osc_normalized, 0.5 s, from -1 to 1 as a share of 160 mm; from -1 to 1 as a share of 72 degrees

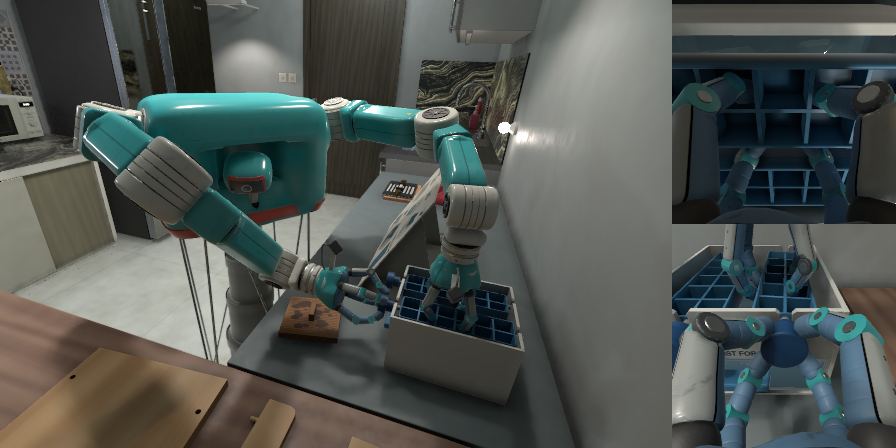R 492 81 108, 81 58 -10, 36 -61 -70, 27, tips 0 -18 121, 19 0 121, 0 22 122, -21 0 122. L 578 160 102, 0 0 -100, -17 -99 0, 41, tips 0 29 122, 30 0 122, 0 -25 121, -26 0 122. Base. Camera 856 -293 504, -74 53 -42, 57 82 4

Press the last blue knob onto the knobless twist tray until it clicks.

[0.055, 0.038, 0.002, 0.000, 0.002, 0.001, 0.82, 0.000, 0.052, -0.039, -0.071, -0.013, -0.078, 0.019, -0.051, -0.052, 0.051, -0.013, -0.058, -0.074, -0.050, 0.000, 0.000, 0.003, 0.002, 0.61, 0.000, 0.000, 0.000, 0.003, 0.000, 0.007, -0.006, 0.011, -0.007, 0.003, -0.013, -0.001, 0.000, 0.000, 0.000]
